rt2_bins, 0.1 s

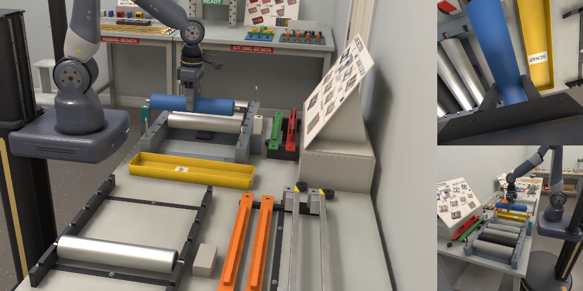R 402 63 186, 0 -1 -100, 0 -100 1, 49. Base. Camera 704 -1260 666, -15 90 -42, 98 17 3

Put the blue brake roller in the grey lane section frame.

0 130 145 121 128 128 128 163 128 128 128
